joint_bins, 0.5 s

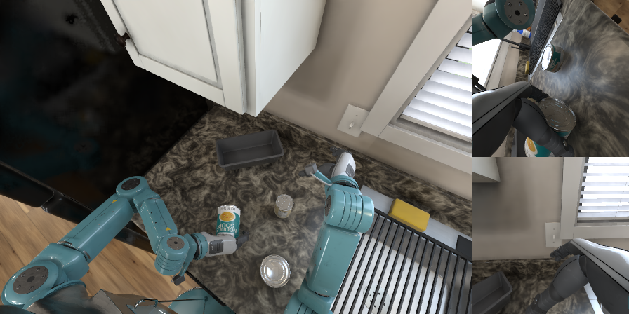R joints 75 4 -12 80 22 -87 53, 705 -114 223, 28 61 -74, 93 -36 5, 96, tips 15 -12 123, 21 106 124, 4 106 125. L joints 75 21 -75 134 30 -99 27, 422 19 39, 42 27 -87, -53 85 0, 94, tips 15 8 124, 21 -101 126, 4 -101 125. Torso joints 257. Camera 345 -144 755, 39 37 -84, 58 -81 -8

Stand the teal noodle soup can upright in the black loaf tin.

128 128 128 128 128 128 128 255 128 128 128 128 128 128 128 128 128 128 128 128 128 128 128 128 176 128 121 128 128 141 128 128 145 128 128
